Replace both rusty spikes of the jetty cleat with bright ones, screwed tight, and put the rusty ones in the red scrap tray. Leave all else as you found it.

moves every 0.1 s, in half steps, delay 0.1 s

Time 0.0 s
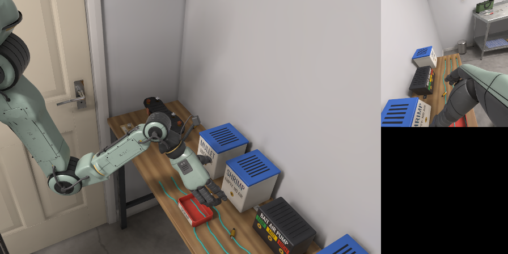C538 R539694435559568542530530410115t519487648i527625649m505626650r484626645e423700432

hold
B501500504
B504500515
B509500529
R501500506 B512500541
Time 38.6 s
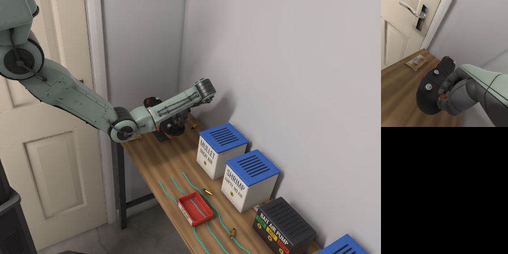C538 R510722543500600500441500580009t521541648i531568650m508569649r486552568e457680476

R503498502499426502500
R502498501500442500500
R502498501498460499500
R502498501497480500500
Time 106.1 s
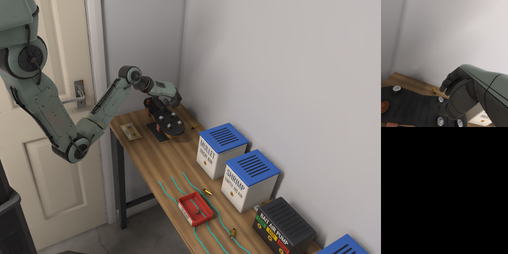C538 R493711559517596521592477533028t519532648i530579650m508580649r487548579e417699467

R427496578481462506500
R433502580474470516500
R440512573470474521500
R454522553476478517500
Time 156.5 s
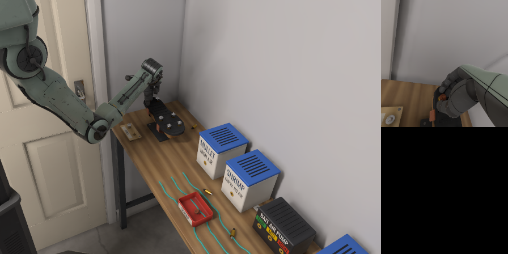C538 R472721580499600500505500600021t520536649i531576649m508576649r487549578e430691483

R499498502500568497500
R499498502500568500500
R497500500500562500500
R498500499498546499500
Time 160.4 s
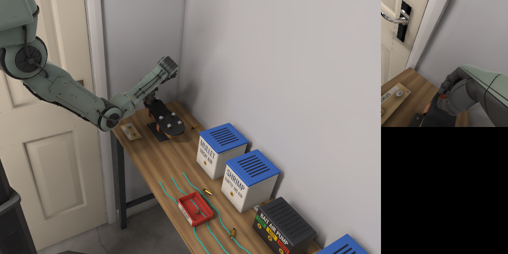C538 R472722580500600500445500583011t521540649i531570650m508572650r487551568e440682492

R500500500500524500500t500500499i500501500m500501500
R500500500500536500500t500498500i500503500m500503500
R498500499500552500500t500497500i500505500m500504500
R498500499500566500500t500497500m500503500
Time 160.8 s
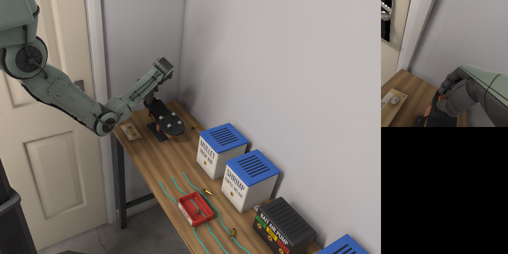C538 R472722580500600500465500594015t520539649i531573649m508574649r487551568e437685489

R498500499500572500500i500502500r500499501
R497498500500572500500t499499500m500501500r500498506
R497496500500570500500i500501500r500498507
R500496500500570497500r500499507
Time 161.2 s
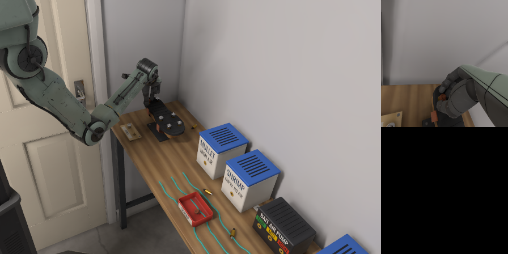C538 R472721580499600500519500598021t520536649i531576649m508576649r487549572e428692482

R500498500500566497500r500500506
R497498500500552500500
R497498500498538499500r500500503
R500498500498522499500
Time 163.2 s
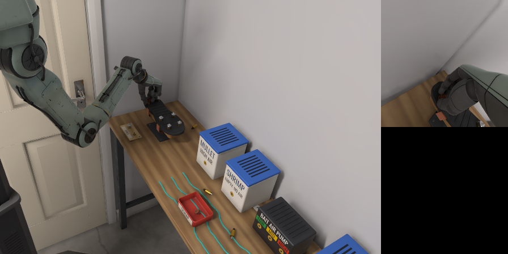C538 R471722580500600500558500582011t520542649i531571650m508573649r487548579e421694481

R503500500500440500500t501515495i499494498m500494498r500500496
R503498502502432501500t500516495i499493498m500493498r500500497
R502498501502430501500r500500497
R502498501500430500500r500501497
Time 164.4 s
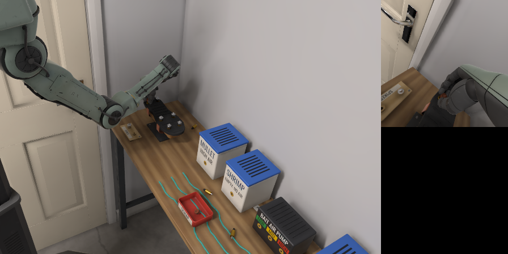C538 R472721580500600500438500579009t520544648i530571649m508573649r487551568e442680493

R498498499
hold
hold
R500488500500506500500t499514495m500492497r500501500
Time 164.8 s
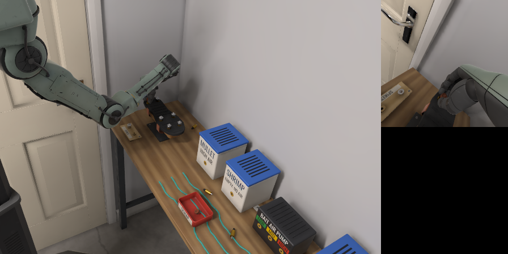C538 R472721580500600500438500579009t520544648i530571649m508573649r487551567e442680494

R501474498500514500500
R506468485502524497500
R513468468504534495500
R521476446506544495500
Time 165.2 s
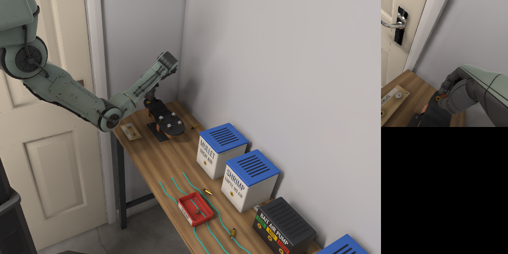C538 R473715578502600501450500587009t519544648i530570649m508573650r487552567e441682491

R529484429509548491500
R534490419511550491500
R539496408513556489500
R541500399514560491500
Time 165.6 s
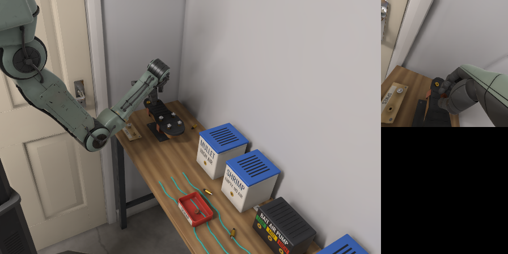C538 R480711562509599507486494599009t519544648i530570649m508573650r487552567e432693476

R543500393519562491500
R548500389520564490500
R549502387521564491500
R548504389523564495500
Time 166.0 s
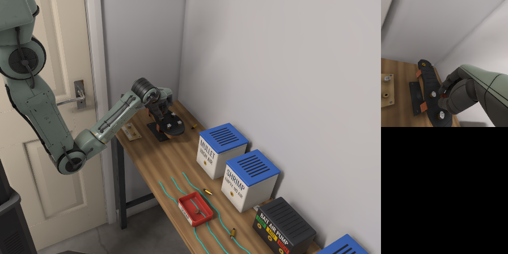C538 R491711539520597515533479592009t519544648i530570649m508573650r487552567e417701456

R549508387522564496500
R548510389521564498500
R548516389522566501500
R549522390519566501500
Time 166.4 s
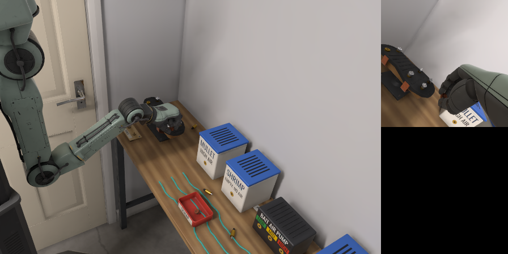C538 R502712514530593520571464561009t519544648i530570649m508573650r487552567e399703442

R550526393516566504500
R548530396514568508500
R549534397511568508500
R549534397510566507500m500491496
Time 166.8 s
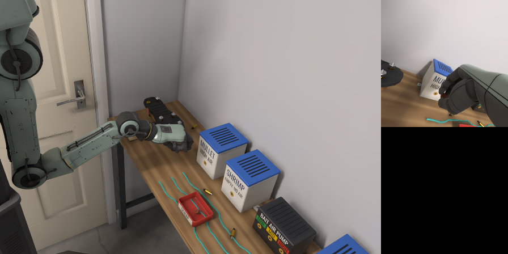C538 R511717493534592518591463519009t519544648i530570649m508573650r487552567e391703439

R549534397511568505500
R549536397512568504500
R546536398512568504500
R547532401512566504500
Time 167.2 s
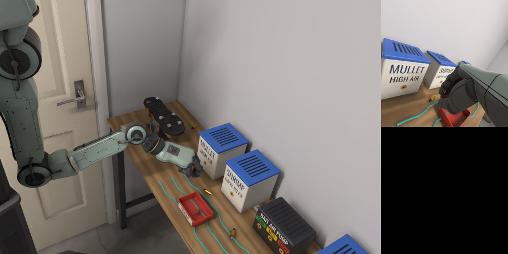C538 R523725467536593509587469462009t519544648i530570649m508573649r487552567e395703441

R545530407510562503500
R537528421509552501500
R524520446504536501500
R513510468502522501500
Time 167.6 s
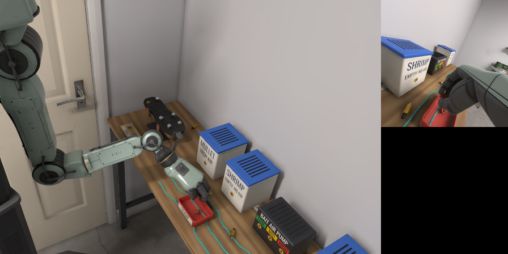C538 R532731448537593503564476427009t519544648i530570649m508573649r487552567e405703444

R508504486500512500500
R504504495t501514496i499495499m499490496
R501502498
hold
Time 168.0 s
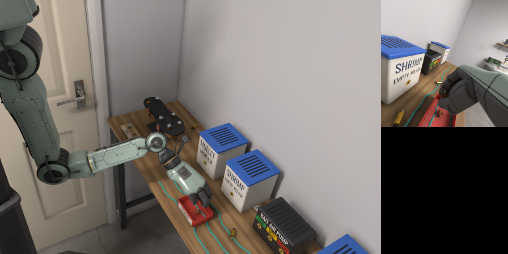C538 R533732445538593500559476422009t519544648i530570649m508573649r487552567e409703445

hold
R500510500
R500522500
R500538500
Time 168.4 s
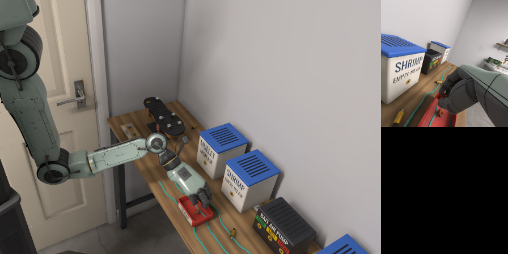C538 R534734445537593500559476423009t519544649i530570650m508573649r487552567e409703445

R500546500
R498542499
R498532499
R500522500
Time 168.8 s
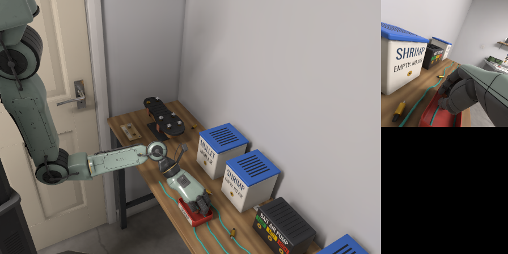C538 R534743445537593500559476423009t519544649i530570650m508573649r487552567e408703445

R500516500
R500510500
hold
hold
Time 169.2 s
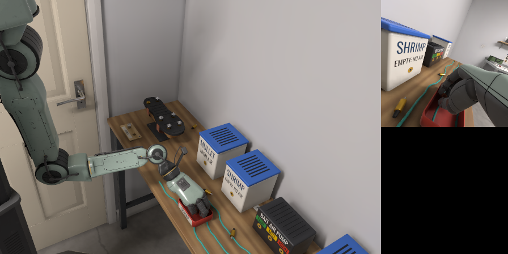C538 R534746445538593500559476423009t519544649i530570650m508573649r487552567e408703445

R500502500
Rt500507498i500498499m500495498
Rt499500500i500499500m500499500
Rt500499500i500501500m500501500
hold
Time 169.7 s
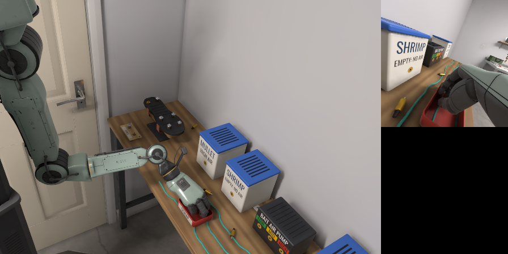C538 R534746445538593500559476423009t519544649i531571650m508574650r487552567e408703445

Rt500499500i500501500m500501500
Rt500498500i500501500m500501500
Rt500493500i499505500m500505500r500500501
Rt500488500i499509500m500510500r500498505
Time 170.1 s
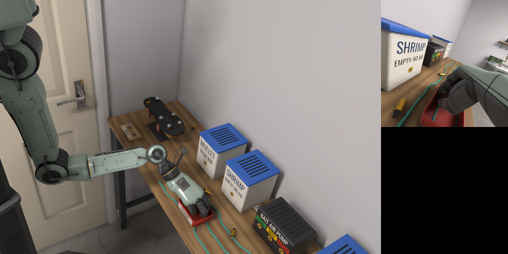C538 R534746445538593500559476423012t519543649i531572650m508575650r487552567e408703445

Rt500486500i500509500m501511500r500498506
Rt500487500i500503500m501510500r500499506
Rt499489501m501508500r500499507
Rt499494501i500499500m500503501r500498507
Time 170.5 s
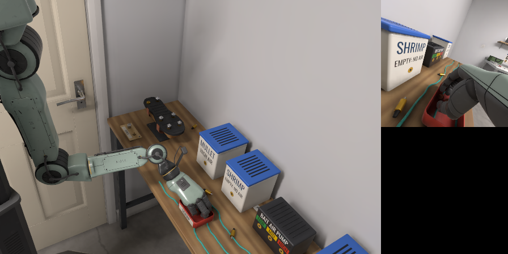C538 R534745445538593500559476423028t520534647i530581650m508582649r487550573e408703445

Rt499499501i500499500m500498501
Rt499501501
Rm500496500
Rt500503500i500497500m500499500r500500499
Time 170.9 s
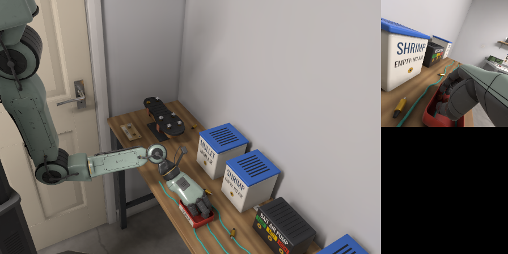C538 R534745445538593500559476423029t520532648i530580650m508582650r487548580e408703445

Rt500509498i500494499m500496499r500500497
Rt501515496i499492498m499494498r500500496
R500496500500498500500t499496501i500503500m500499500r500500501
R500482500498494499500
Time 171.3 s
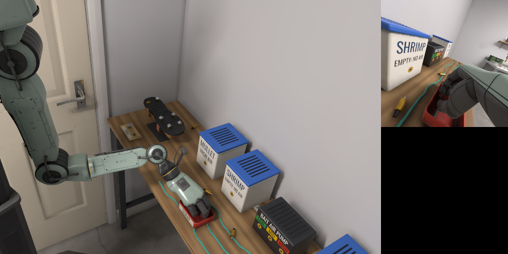C538 R534746445537593500559477423016t521541647i530574649m508578649r487548577e408703445

R495466504494486501500
R491448513492476501500
R478440534488464503500t500499500
R460440560484450506500
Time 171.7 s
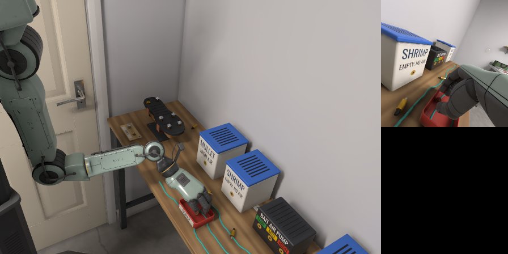C538 R533739446537593501567474430028t519533649i530580650m508579649r487548580e405703444

R444446578484442506500
R437454588485440507500
R436460592487438508500
R438464593488438506500
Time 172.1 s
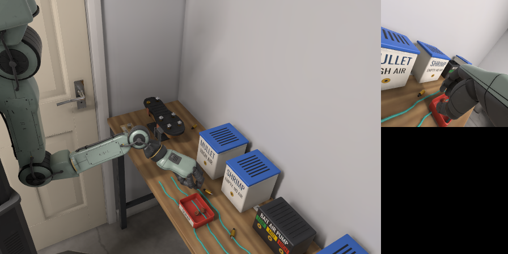C538 R521726462532595503590471467028t519532649i530580650m508579649r487548580e395703441

R438464593490438507500
R435466594490436507500
R434468595491436506500
R434474595493436507500
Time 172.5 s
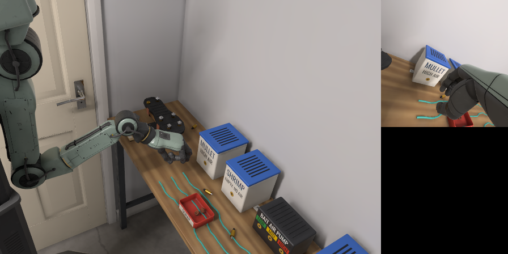C538 R508719480526596506596474509028t519532649i530580650m508579649r487548580e390703439

R433484597493434507500
R433494600491432506500
R433506600489432505500
R433520597488432506500
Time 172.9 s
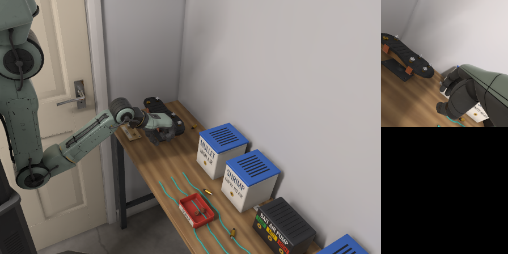C538 R491714504518598509577481561028t519532649i530580650m508579649r487548580e394703439

R433530597490434507500
R436534597491434506500
R436536597491434506500
R434538595490434507500
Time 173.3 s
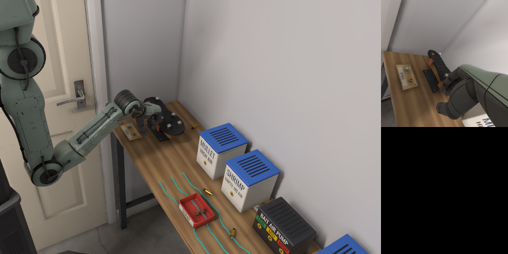C538 R476720526511599506537490592028t519532649i530580650m508579649r487548580e402703444

R434540595491434509500
R437540595493434510500
R440544590494436508500
R446552579495440506500
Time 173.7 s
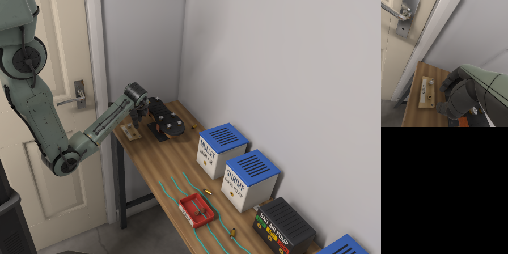C538 R461729546505600502487499599028t519532649i530580650m508579649r487548580e413702456

R458556558497452508500
R477550532498470506500
R492540511500484503500
R498528503502490501500
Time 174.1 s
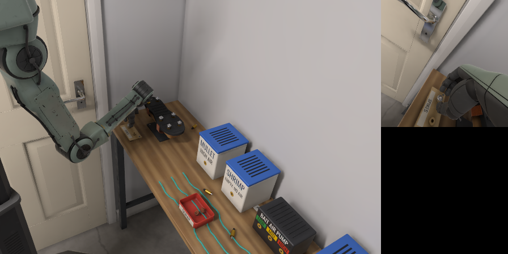C538 R452740559501600499453501588028t519532649i530580650m508579649r487548580e420699467

R500518500
R500510500
hold
hold
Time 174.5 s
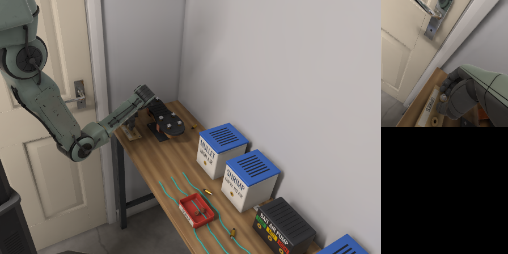C538 R452745559500600500449500586028t519532649i530580650m508579649r487548580e420698468

hold
R501500498500498500500t500503500i500497500m500497500
Rt500505500i500496500m500496500
Ri500496500
Rt500504500i500496500m500496500
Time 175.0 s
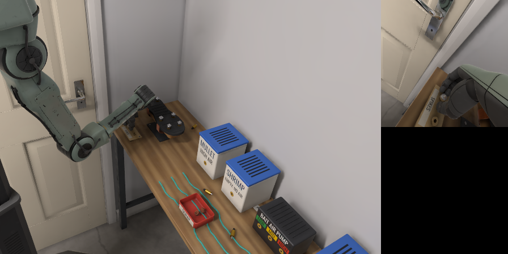C538 R452745559500600500448500586023t520535649i530577650m508577649r487548580e420698468

Rt500504500i500496500m500496500
Ri500495500m500496500
Rt500504500i500495500m500501500
R501502498t500504500i500495500m500501500
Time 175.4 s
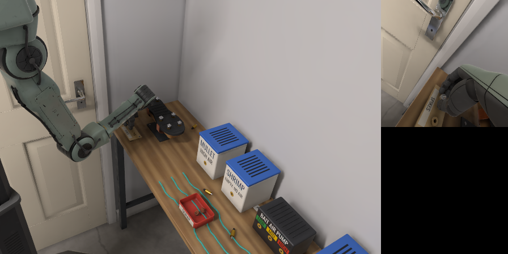C538 R452745559500600500448500586014t520539649i530573650m508573650r487548580e420698468

Rt500499500i500495500
R500500500500498500500t500503499i500499499m500497499
R500492500t501509497i499496498m499494498r500501497
R500482500500496500500t501512497i499496498r500500496
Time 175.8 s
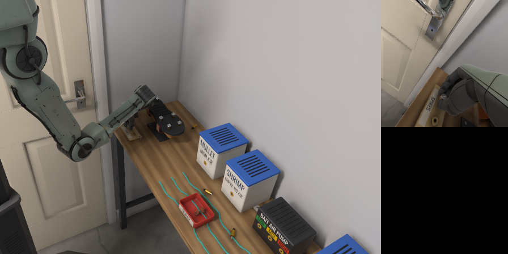C538 R452745559500600500448500585012t520540649i531569650m508574650r487548580e420698468

R500464500500494500500i499495498
R500444500500490500500m500495498r500500497
R503420502503486500500t500509497m500494498r500500497
R510404510504480498500t500511497i499495499m500493498r500500497
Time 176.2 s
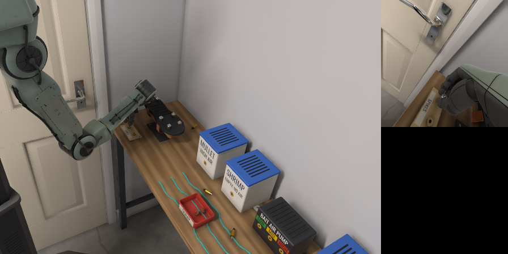C538 R452737559500600500444500583009t520543648i530569649m508573650r487548576e422698470

R519408518509476494500t500512496i499494498m500493497r500501497
R529420531516472492500t501514495i499493498m500492497r500501497
R541442542517470490500r500501497
R548464549511470491500i499494498r500501497
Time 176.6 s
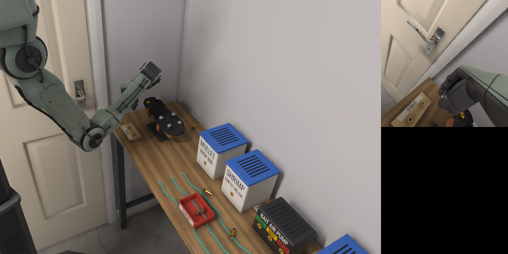C538 R455719562504600507432497573009t520543648i530568649m508573650r487549572e429693478

R545482547501472496500r500501497
R538494542492474501500
R535500540488476503500t500513496r500502499
R528504533489480502500
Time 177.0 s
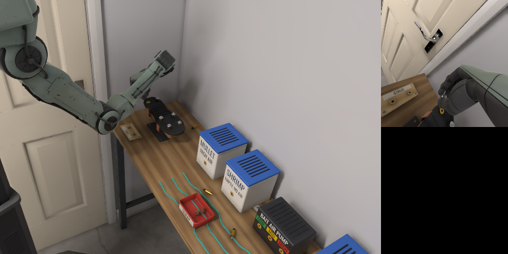C538 R465712573506599513417497556008t520543648i531568649m508573650r487550568e440682492

R520506524489482502500
R518508520489482502500
R518508520490482503500
R512510511493484503500
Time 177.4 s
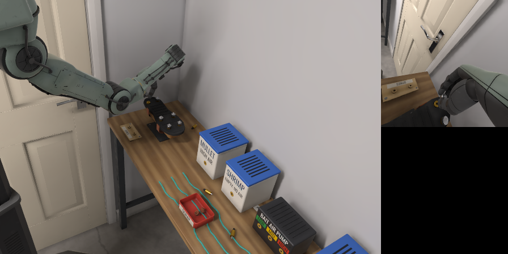C538 R471714580501600503408500540008t520543648i531568649m508573650r487552568e448669504

R505510504499488502500
R500508500500494500500t500511496i499496498
R500502500501496498500t499508497i499497499m500494497r500500499
hold
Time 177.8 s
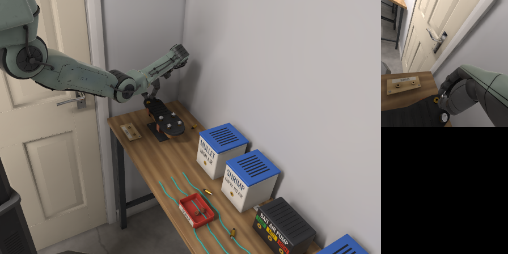C538 R472716581499600500405499531008t520543648i531568649m508573650r487552568e451662509

R500502500
hold
hold
hold
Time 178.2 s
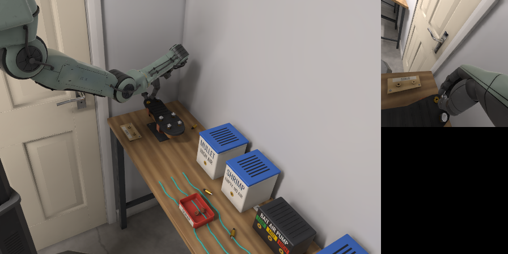C538 R472717582500600500405500530009t519542648i531568649m508573649r487552567e451662509

R497508493500496500500
R498516489500492500500
R499518492500494500500
R500514497500496500500
